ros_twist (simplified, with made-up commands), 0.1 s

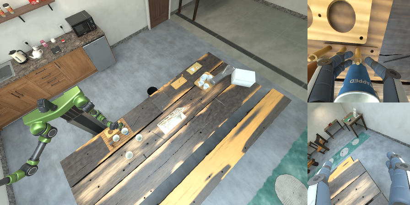R 578 -657 749, 84 -20 -51, -42 -83 -37, 126, tips 0 -75 146, 12 74 147, -12 74 147. L 320 363 91, 0 0 -100, -1 100 0, 29, tips 0 23 146, 12 -22 147, -12 -22 147. Base. Camera 1070 485 1850, -40 24 -89, 62 79 -6

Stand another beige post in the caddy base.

right_twist: {linear: {x: 0.000, y: 0.000, z: 0.000}, angular: {x: 0.00, y: 0.00, z: 0.00}}
right_gripper: {position: 0.126}
right_thumb: {thumb_x: 0.000, thumb_y: 0.000, thumb_z: 0.000}
right_index: {index_x: 0.000, index_y: 0.000, index_z: 0.000}
right_middle: {middle_x: 0.000, middle_y: 0.000, middle_z: 0.000}
left_twist: {linear: {x: 0.000, y: 0.000, z: 0.000}, angular: {x: 0.00, y: 0.00, z: 0.00}}
left_gripper: {position: 0.022}
left_thumb: {thumb_x: 0.000, thumb_y: -0.049, thumb_z: 0.000}
left_index: {index_x: 0.000, index_y: 0.049, index_z: -0.001}
left_middle: {middle_x: 0.000, middle_y: 0.049, middle_z: -0.001}
cmd_vel: {linear: {x: 0.000, y: 0.000}, angular: {z: 0.00}}
